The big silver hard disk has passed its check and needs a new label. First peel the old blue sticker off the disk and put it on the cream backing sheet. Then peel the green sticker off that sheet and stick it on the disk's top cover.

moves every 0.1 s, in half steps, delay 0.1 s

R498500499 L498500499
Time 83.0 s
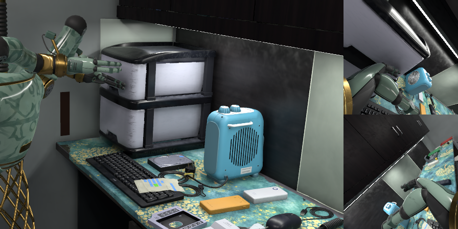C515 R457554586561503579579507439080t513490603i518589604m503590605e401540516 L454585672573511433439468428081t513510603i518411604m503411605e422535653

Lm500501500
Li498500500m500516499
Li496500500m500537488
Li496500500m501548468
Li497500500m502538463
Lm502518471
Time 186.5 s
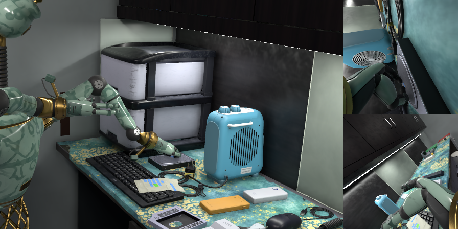C515 R456584586561503579579508439080t513490603i518589604m503590605e401570516 L511654676534559573408506538004t513473590i515450592m506462553e441586657

L499510502499486502500
L499510502499488502500
L497510503500490500500
hold
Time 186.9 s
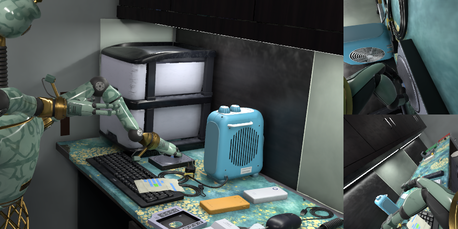C515 R456584586561503579579508439080t513490603i518589604m503590605e401570516 L511654676528559576405505531004t512473591i515451591m506462553e442586653

Lt504486492
hold
hold
Lt505484490i503514492
hold
Lt505483490
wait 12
L497510505499506502500
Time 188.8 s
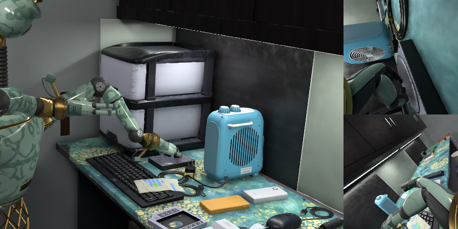C515 R456584586561503579579508439080t513490603i518589604m503590605e401570516 L511654676527559576405506530004t512473591i515451591m506462553e443586653

L497510505499512502500
L497510505500516502500
L497510503500516502500
L497508503
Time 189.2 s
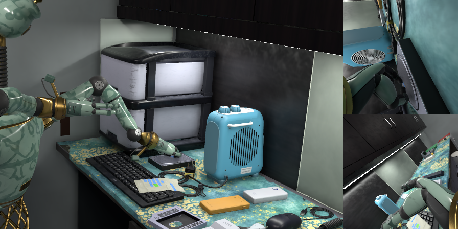C515 R456584586561503580579508439080t513490603i518589604m503590605e401570516 L511654676534559573408505538004t513473591i515451592m506462553e441586656

L497504503
L497498503
L497492503
L497492503
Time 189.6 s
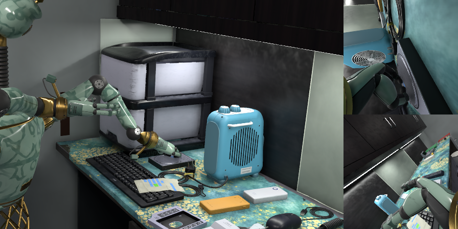C515 R457585586561504579579508439080t513490603i518589604m503590605e401570516 L511654676535559572409505540002t514472590i515452591m506462553e440585657

L496494499t501491496i501508496m500500499
hold
Lt500503502i499497503m500501509
L498496499t499507502i498491503m500501507
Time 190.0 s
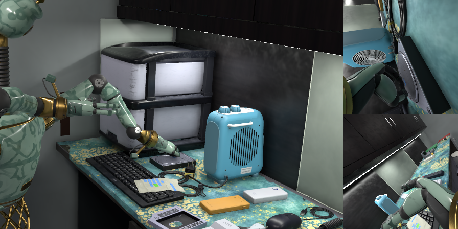C515 R457584586561504579579508439080t513490603i518589604m503590605e401570516 L511653676535559572409505540000t515466589i517458589m506462552e440584657

L501490496500502500500t499511503i497486502
L502484493502502500500i498489501m499500504
L501488494t500506500
hold
